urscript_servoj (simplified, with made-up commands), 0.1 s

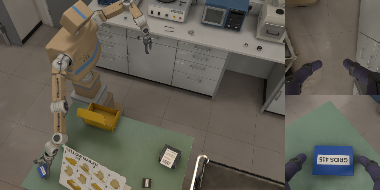R joints 71 62 -146 13 -54 34 -75, 148 -853 881, -31 -40 -86, -79 62 0, 99, tips 0 -58 146, 0 58 147. L joints 120 36 -124 94 -69 12 54, 467 329 1003, 17 5 -98, 2 100 6, 39, tips 0 28 146, 0 -27 146. Torso joints 522. Base. Camera 953 -1229 2506, -20 58 -79, 94 34 1
right: servoj([1.2466, 1.0848, -2.5438, 0.2221, -0.9409, 0.5944, -1.3144])
right: rq_move(54)
right: set_thumb([0.000, -0.058, 0.146])
right: set_index([0.000, 0.058, 0.147])
left: servoj([2.0978, 0.6288, -2.1581, 1.6409, -1.2102, 0.2128, 0.9390])
left: rq_move(176)
left: set_thumb([0.000, 0.028, 0.146])
left: set_index([0.000, -0.027, 0.146])
set_torso([0.522])
set_base([0.000, 0.000, 0.0000])

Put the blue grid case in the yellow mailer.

right: servoj([1.1263, 1.0486, -2.5475, 0.1308, -0.8774, 0.6936, -1.2514])
left: servoj([2.0962, 0.6256, -2.1582, 1.6385, -1.2100, 0.2129, 0.9396])
left: rq_move(175)
left: set_index([0.000, -0.028, 0.146])
